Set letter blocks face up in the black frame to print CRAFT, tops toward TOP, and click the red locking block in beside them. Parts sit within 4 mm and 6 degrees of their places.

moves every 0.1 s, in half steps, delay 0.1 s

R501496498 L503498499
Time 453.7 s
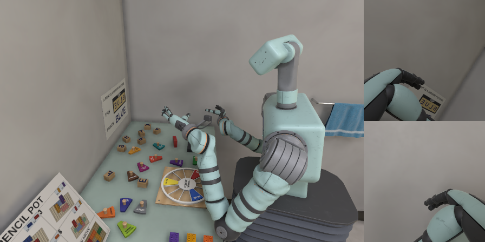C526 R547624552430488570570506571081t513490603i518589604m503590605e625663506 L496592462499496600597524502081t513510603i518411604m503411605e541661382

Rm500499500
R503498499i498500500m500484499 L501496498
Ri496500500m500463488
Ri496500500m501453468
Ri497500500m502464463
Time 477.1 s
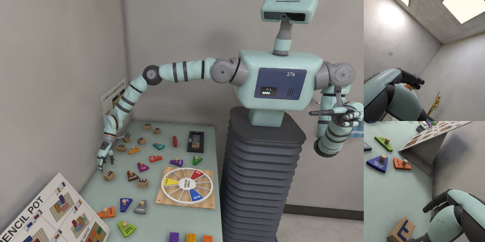C526 R418663461505600498458501409038t513505604i513574606m506536562e469565499 L594559383402496479479524595081t513510603i518411604m503411605e656625454

R507528503t500503500i500499500
R505532502t500504500i500496500
R505532502499500502500t500505500
R504522502t500505500i500496500
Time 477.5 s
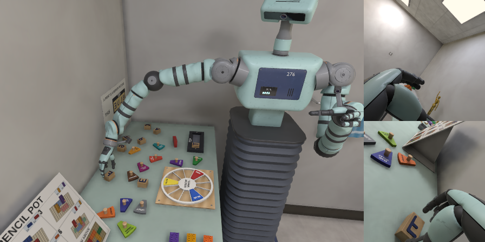C526 R418670461505600498458500409033t513508604i513571606m506536562e470573499 L594559383402496479479524595081t513510603i518411604m503411605e656625454

R504512502t500504500i500496500
Rt500504500i500496500
Rt500504500i500495500
R502496501t500504500i500495500
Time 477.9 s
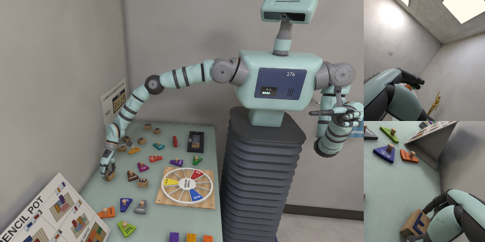C526 R419672461505600498458500409026t513513604i513566606m506536562e471575498 L594559383402496479479524595081t513510603i518411604m503411605e656625454

Rt499504500i500495500
Rt500502500
Rt500509499i501491498m500500499
Rt501515497i502485496m500500497
R504490502t501517497i502484496
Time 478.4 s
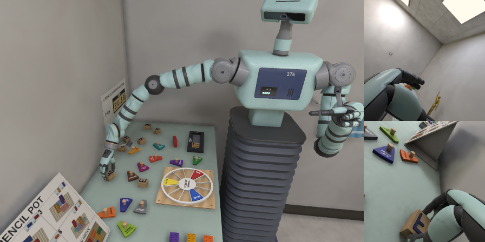C526 R418672461505600498458500409023t513514604i513563605m506536561e471575498 L594559383402496479479524595081t513510603i518411604m503411605e656625454

R504482502t501518497i502484497m500500497
R503468503500498500500m500500497
R507456505
R516448509500494500500m500500497
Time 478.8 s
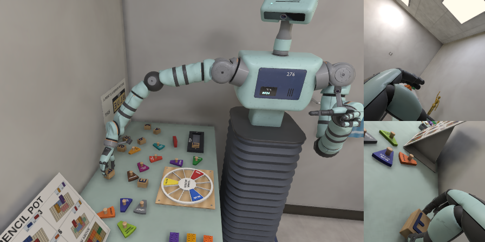C526 R419667461505600498459500409023t513515605i513564605m506536557e470568500 L594559383402496479479524595081t513510603i518411604m503411605e656625454

R523442517500488500500
R536448527498482499500
R551458538498476499500m500501498
R563472545498468499500
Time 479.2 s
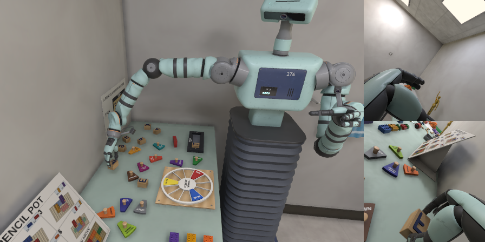C526 R426657467504600498471500404023t513515605i513564605m506536555e469554505 L594559383402496479479524595081t513510603i518411604m503411605e656625454

R570484550496464498500
R571492553496464498500
R573496554498464499500
R574498554498462499500
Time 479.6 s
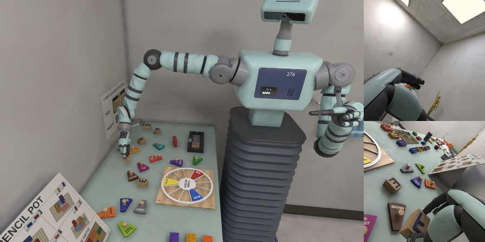C526 R441655478505600498497498400023t513515605i513564605m506537554e470547507 L594559383402496479479524595081t513510603i518411604m503411605e656625454

R573496552498462499500
R573496552498462499500
R573498554498462499500
R573498554497464497500t502517496i501483496m500501499
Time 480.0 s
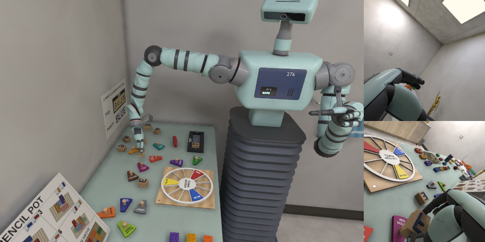C526 R457655489505600498525497403023t513515605i513564605m506537554e470544508 L594559383402496479479524595081t513510603i518411604m503411605e656625454

R574498554497464497500
R573498554499462497500
R573498554499462497500
R573496552499462497500
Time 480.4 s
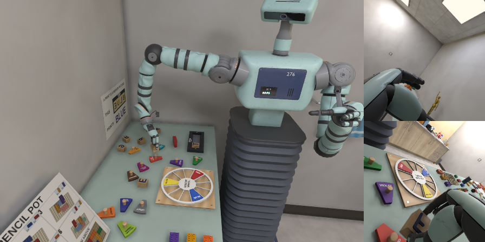C526 R472655500507600498551495414024t514515604i512563605m506538553e471543509 L594559383402496479479524595081t513510603i518411604m503411605e656625454

R573496554499462497500
R573498554499462497500
R573498554499464497500
R573498554499464497500
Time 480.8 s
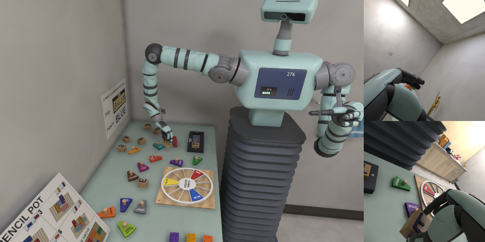C526 R488655511508600499572493431024t514515604i512563605m506538553e471543510 L594559383402496479479524595081t513510603i518411604m503411605e656625454

R573498554499462497500
R573498552499462497500
R573500552501464498500
R573506554501464498500
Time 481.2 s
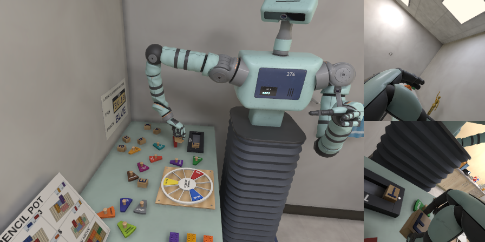C526 R504655523509600501588492454024t514515604i512563605m506538553e471544512 L594559383402496479479524595081t513510603i518411604m503411605e656625454

R572510551499462497500
R568518549499464497500e499534517
R565522546501468498500t500516497e500542515
R554522537501472498500e502540516
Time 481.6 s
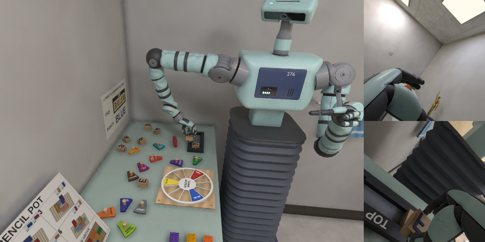C526 R518659533510599502597490478024t514515604i512563605m506538553e471551516 L594559383402496479479524595081t513510603i518411604m503411605e656625454

R540520528501480498500
R527514518503488499500
R515508511502492501500
hold
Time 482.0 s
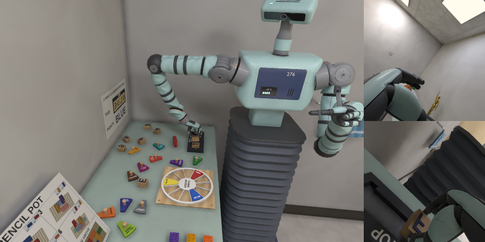C526 R524663538511599504599490489024t513515604i512563605m506538553e471556518 L594559383402496479479524595081t513510603i518411604m503411605e656625454

hold
hold
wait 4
R502506495500498500500
R503514493497496501500
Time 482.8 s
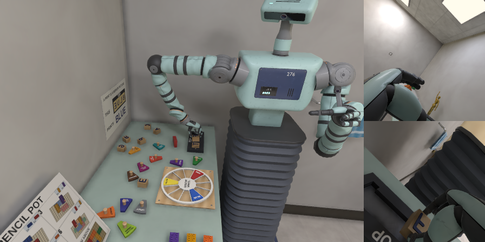C526 R524664538511599504599490490024t513515604i512563605m506538553e471557518 L594559383402496479479524595081t513510603i518411604m503411605e656625454

R504516495t499517497i503483497
R503512497
R501508498
R498504499
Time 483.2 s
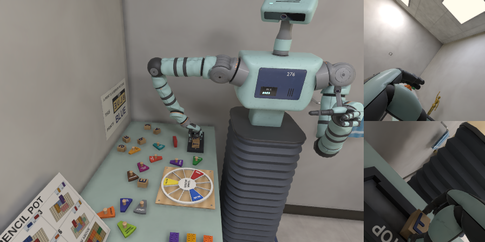C526 R524667537510599503599490492024t511515604i513563606m506538553e472560519 L594559383402496479479524595081t513510603i518411604m503411605e656625454

R498502499501500503500
R500504500502500505500
R503508497500500511500t502516497i502482496
R505510498500500515500
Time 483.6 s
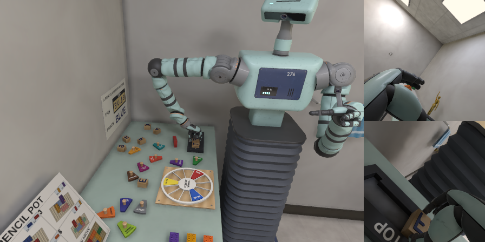C526 R524669536506600504599494491023t512515605i513564606m506538553e472560520 L595559383402496479479524595081t513510603i518411604m503411605e656625454

R505510498501500512500
R503506497501498507500
R502504495
hold
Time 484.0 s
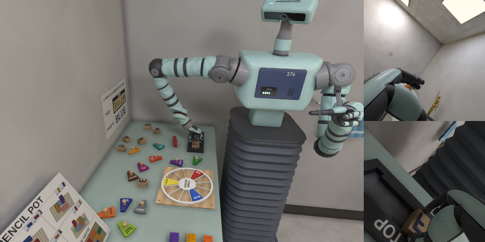C526 R525671536500600505600500492023t513515605i513564606m506538553e473561522 L594559384402496479479524595081t513510603i518411604m503411605e656625454

hold
Rt500512498i501487498
R503498499t500504499i500495499
Rt500499500i500501500
Rt500499500i500501500
R502496501t499499500i500502500
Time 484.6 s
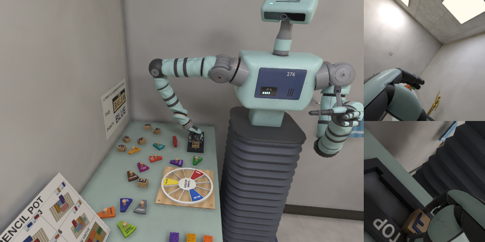C526 R525671535500600505600500492026t514513605i513565606m506538553e473561522 L594559383402496479479524595081t513510603i518411604m503411605e656625454

R502494501t499498500i500502500
R502494501t499494500i500505500m500499501
R502492501t500492500i500508500m500499504
R500480500i500506500m500500505
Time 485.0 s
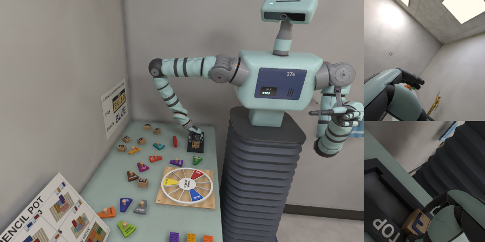C526 R525670535500600505600500492031t513510605i513569606m506538553e472560522 L594559383402496479479524595081t513510603i518411604m503411605e656625454

R499470502502500501500m500500505
R495462507503496503500t500499500m500500505
R490460513506492507500m499499504
R482464521509486508500m499499503
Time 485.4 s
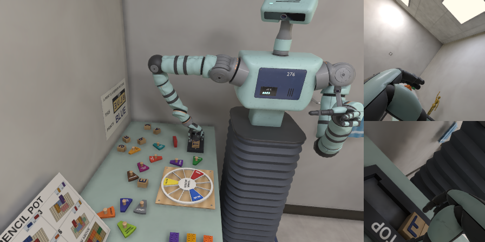C526 R523664537498600506600502494038t513505605i513573606m506537560e472553520 L594559383402496479479524595081t513510603i518411604m503411605e656625454

R475470528512480512500
R467480536514478517500m500500501
R463488540515476520500
R460494541514474519500
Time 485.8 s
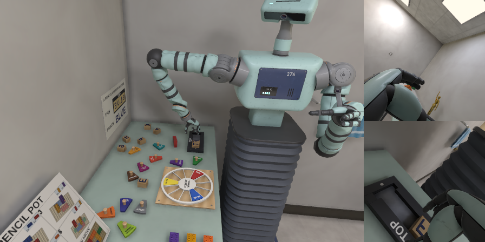C526 R516659543486598515599513510037t513505605i513573606m505536562e471548516 L594559383402496479479524595081t513510603i518411604m503411605e656625454

R461498540514474517500
R459498539514476517500
R457498538515476515500
R455498537514476513500
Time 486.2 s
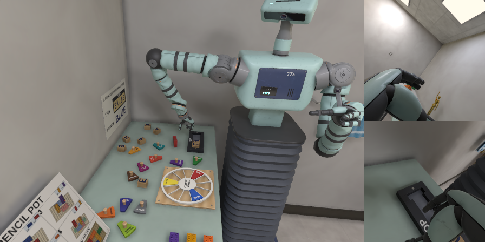C526 R506658552470593520592523530038t513505605i513573606m505537562e471549514 L594559383402496479479524595081t513510603i518411604m503411605e656625454

R455498533516476509500
R454498530516476507500
R451498527518476504500
R448498525521476503500
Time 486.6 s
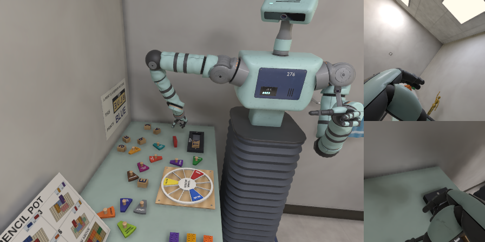C526 R495658560460588524584524550038t513505605i513573606m505537562e470551512 L594559383402496479479524595081t513510603i518411604m503411605e656625454

R448500523522474501500
R447502522524474500500
R446506520524476500500
R448512519523476501500
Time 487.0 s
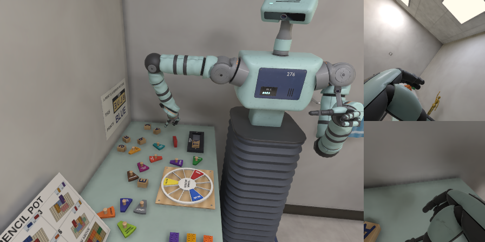C526 R483659565455584531572513568038t513505605i513573606m505537562e470555510 L594559383402496479479524595081t513510603i518411604m503411605e656625454

R453514517523476501500
R461514514519480502500
R472514510514484502500
R483508508510490502500
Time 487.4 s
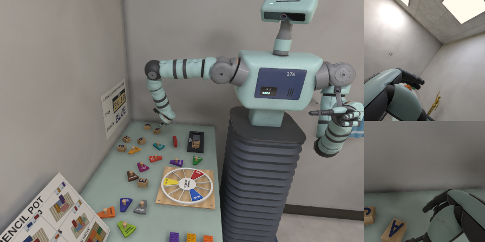C526 R472663568450579536560502580038t513505605i513573606m505537562e470563509 L594559383402496479479524595081t513510603i518411604m503411605e656625454

R492504503505494502500
R497500501
hold
hold
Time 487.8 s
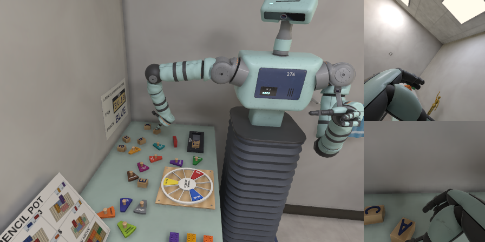C526 R470664569448577537557499582038t513505605i513573606m505537562e470565509 L594559383402496479479524595081t513510603i518411604m503411605e656625454

R499502502
R495506507
R489514510
R483522514t499502500i499499500
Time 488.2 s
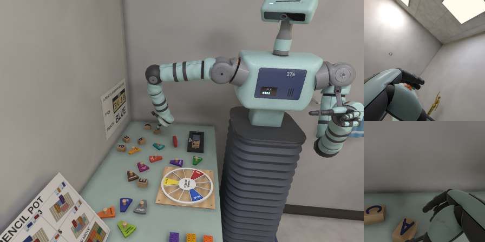C526 R469666570448577537557499582038t513505605i513573606m505537562e470567509 L594559383402496479479524595081t513510603i518411604m503411605e656625454

R480526515497500501500t499504500i499497500
R483526514t500504500
R489518510t500503500i500497500
R493508506t500503500i500497500
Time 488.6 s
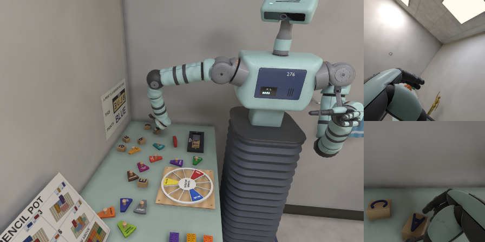C526 R465672573447577536557501582033t513509605i512571606m505537562e472572511 L594559383402496479479524595081t513510603i518411604m503411605e656625454

Rt500503500i500497500
R500498500t500504500i500496500
Rt500504500i500495500
Rt500504500i500495500
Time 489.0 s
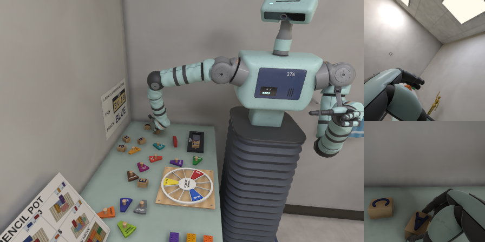C526 R464673573447577536557501582027t513512605i512566606m505537562e472573511 L594559383402496479479524595081t513510603i518411604m503411605e656625454

Rt500504500i500494500
Rt500502499i500496499
R502496501t500509498i501491498m500500499
R502490501t501515497i502485497m500500497
R502484501t501517497i502484497
R504470500t501517497i502483496m500500497
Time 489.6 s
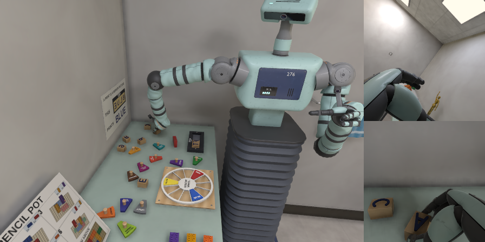C526 R464672573447577536557501582023t513514604i513563605m505537560e471572511 L594559383402496479479524595081t513510603i518411604m503411605e656625454

R507458499500502500500m500500497
R513448495500506500500
R523444488503512499500m500500497
R537450481503520499500
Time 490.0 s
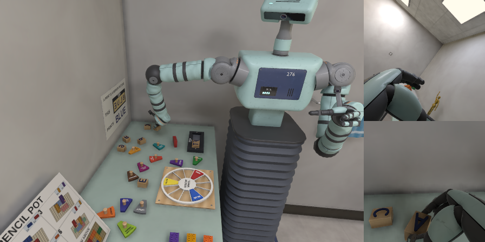C526 R466662573449577538559500580023t512514604i513563605m505537557e470562509 L594559383402496479479524595081t513510603i518411604m503411605e656625454

R550460476501526498500
R559474469501530498500t502518497i502484497m500500498
R568486464503534497500
R572494464503538497500
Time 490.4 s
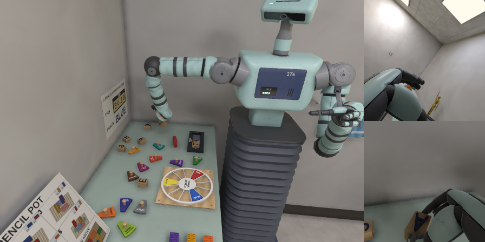C526 R478655567458577548574499567023t513514604i513563605m505537554e469555507 L594559383402496479479524595081t513510603i518411604m503411605e656625454

R572496464502538496500t502517497m500501499
R572498464502538496500
R572500464502538496500
R572500464502538496500
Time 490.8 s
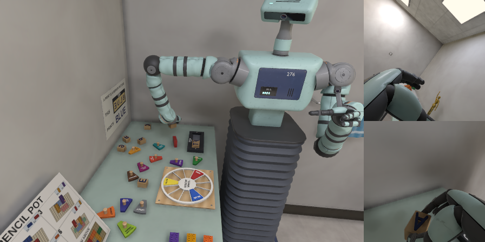C526 R494655559475577559590496544023t513515604i513563605m505538553e469555506 L594559383402496479479524595081t513510603i518411604m503411605e656625454

R572502464502538496500
R572508464500538496500
R572512466500538496500
R568518469500536496500
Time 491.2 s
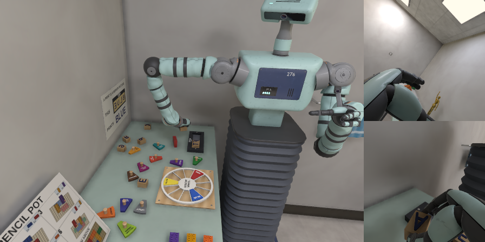C526 R510656551494577564598493517023t513515604i513563605m505538553e469558506 L594559383402496479479524595081t513510603i518411604m503411605e656625454

R563524471500534496500
R552526475499528497500
R540522483498520499500
R527514488498514499500
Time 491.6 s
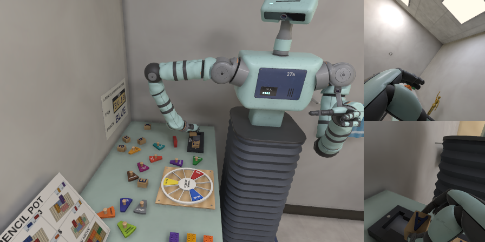C526 R522661545511576564599491494023t513515604i513563605m505538553e470565507 L594559383402496479479524595081t513510603i518411604m503411605e656625454

R516506494
R507502499500502500500
hold
hold
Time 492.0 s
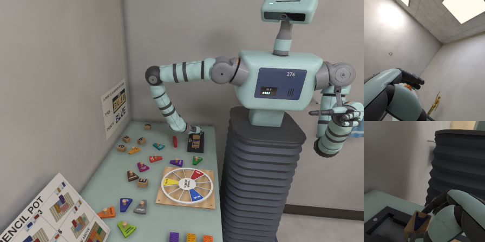C526 R525663544514577563599490490023t513515604i513563605m505538553e470567508 L594559383402496479479524595081t513510603i518411604m503411605e656625454

R500506500498502499500
R501514498
R503514497
R503512499
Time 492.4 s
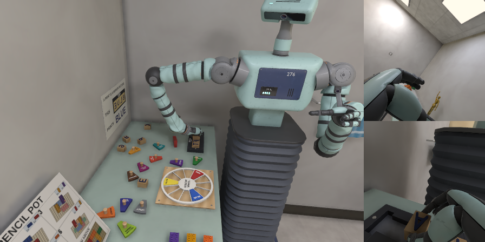C526 R525666544515577562599490489023t513515604i513563605m505538553e471569508 L594559383402496479479524595081t513510603i518411604m503411605e656625454

R500508500
R498504499
R498504499499500502500
R500504500499500506500
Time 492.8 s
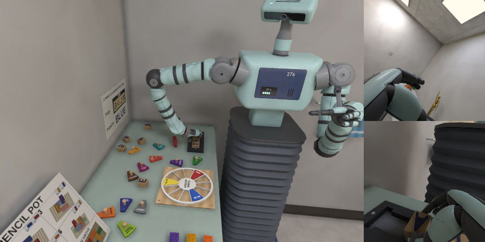C526 R525668543515577562599490489023t513515604i513563606m505538553e471571508 L594559383402496479479524595081t513510603i518411604m503411605e656625454

R502506501501500512500
R505508498503500514500
R504510495500500511500
R504506495499500506500
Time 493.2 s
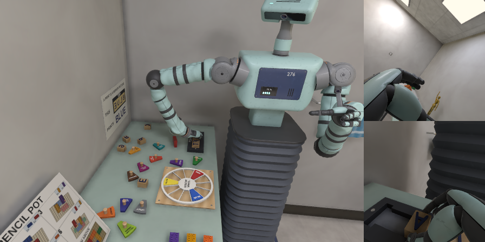C526 R525670543509577563599498489023t513515604i513564606m505538553e471572507 L595559383402496479479524595081t513510603i518411604m503411605e656625454

R503504497500500504500
R503502499
hold
hold
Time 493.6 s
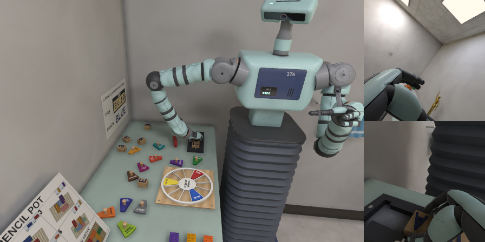C526 R525671542507578563599500489023t514515604i513564606m505538553e471573506 L594559383402496479479524595081t513510603i518411604m503411605e656625454

R503496499t500508499i500491499
Rt499500500i499500500
Rt500499500i500501500
Rt500499500i500502500
R502496501t500498500
R502494501t500498500i500503500
R502492501t500492500i500507500m500499503
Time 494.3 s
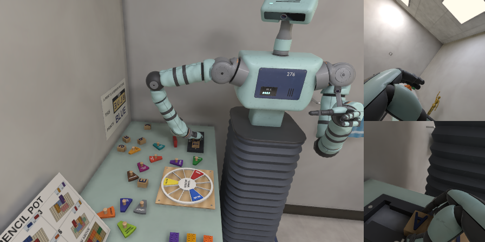C526 R525671542507578563599500489027t513512605i513566606m505538553e471572506 L594559383402496479479524595081t513510603i518411604m503411605e656625454

R502490501m500499506
R500482500m500499506
R497470501500498500500t499498500m500500505
R495462502500494500500m500500504e493468486
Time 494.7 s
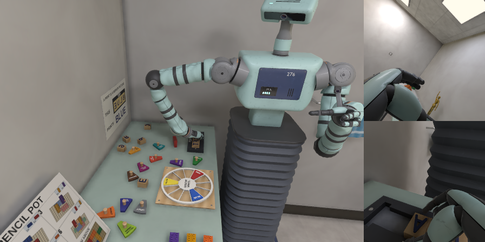C526 R525668542507578563599500489037t513505605i513573606m505536559e470569506 L594559383402496479479524595081t513510603i518411604m503411605e656625454

R488460503500488500500
R477464503500480500500
R466470503502474501500
R459480504502468501500
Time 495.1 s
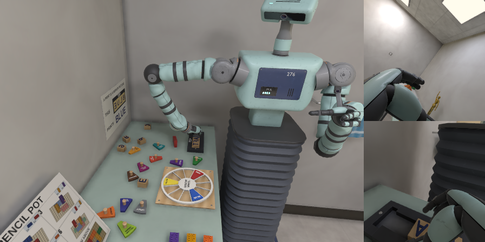C526 R520660543499578563600500501037t512505605i513573606m505536562e469561503 L594559383402496479479524595081t513510603i518411604m503411605e656625454

R454488506500464500500
R451494507500462500500
R451496507502460501500
R452498505502460501500
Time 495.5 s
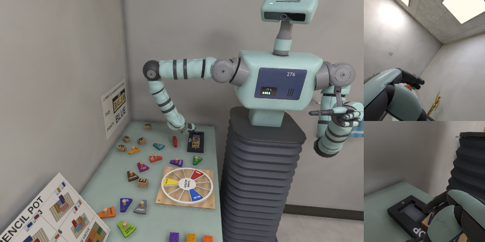C526 R509658544482578560596500528037t512505605i513573606m505536562e469559501 L594559383402496479479524595081t513510603i518411604m503411605e656625454

R451498507502460501500
R451498507501460503500
R451498507501462503500
R451498507500462500500
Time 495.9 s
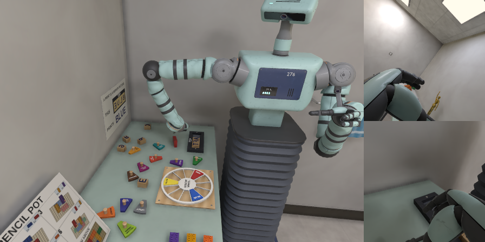C526 R497658545465577553583500556037t512505605i513573606m505536562e469559500 L594559383402496479479524595081t513510603i518411604m503411605e656625454

R450496509500460500500
R452496510501460503500
R453496508501462503500
R451498507500462500500
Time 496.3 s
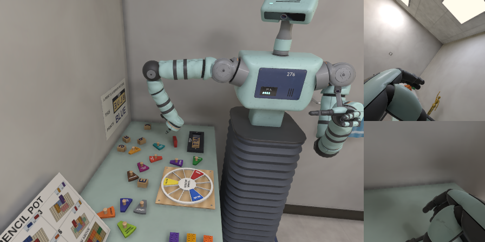C526 R485658546450577540563500578037t512505605i513573606m505536562e469560500 L594559383402496479479524595081t513510603i518411604m503411605e656625454

R450498509500462500500
R450496511501460503500
R450496509499460502500
R450496509499462502500
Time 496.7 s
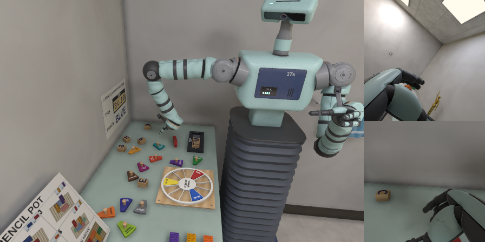C526 R473658547441577524538500593037t512505605i513573606m505536562e469560501 L594559383402496479479524595081t513510603i518411604m503411605e656625454

R450496509499462502500
R450498509499460502500
R450496511501460503500
R448496510500462500500
